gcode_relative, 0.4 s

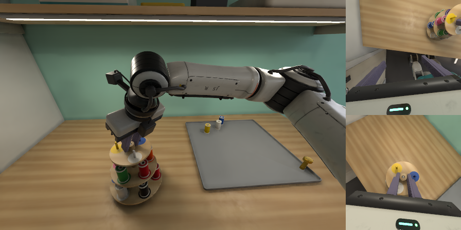R 487 -10 193, 41 23 -88, 49 -87 0, 25. L 370 269 297, 0 0 -100, 0 -100 0, 128. Base. Head -20 30. Camera 155 -31 473, 81 -29 -50, -34 -94 0

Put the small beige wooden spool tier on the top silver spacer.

T1 G91 G1 X0.4 Y0.2 Z-9.2 A0.0 B0.0 C0.0 S39.0
